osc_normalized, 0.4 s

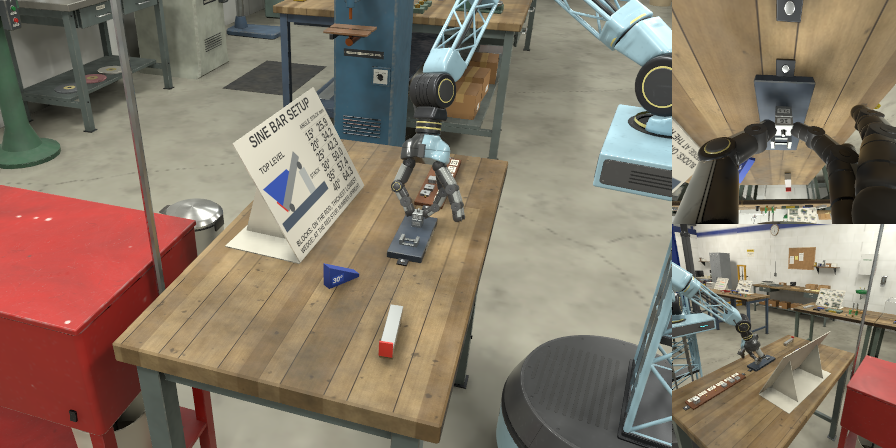R 537 303 63, -9 39 -92, -99 -15 4, 18, tips 0 -22 176, 30 96 176, 0 19 178, -30 95 176. Camera 106 1590 782, 39 -78 -49, -89 -46 1

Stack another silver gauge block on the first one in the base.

[-0.003, 0.005, 0.001, 0.000, 0.000, 0.000, -0.90, 0.000, -0.480, 0.032, 0.000, 0.151, -0.095, 0.000, 0.514, 0.063, 0.000, 0.143, -0.091]
